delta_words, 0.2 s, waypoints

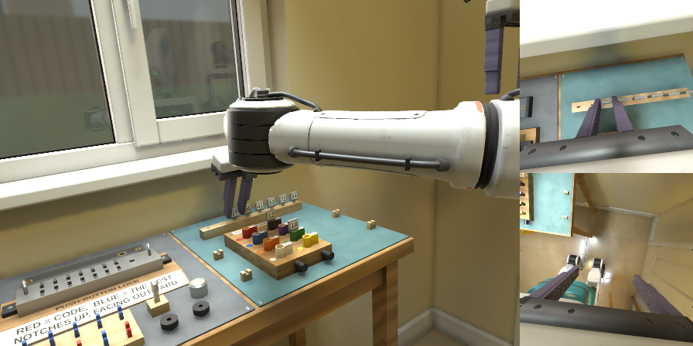R 510 29 740, 0 100 0, 84 0 55, 128. L -86 272 817, -24 90 35, 83 0 55, 27. Base. Camera 1174, -2 22 98, 100 9 0

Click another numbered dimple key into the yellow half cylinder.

R right 0 L right 0 close 27 B500500500
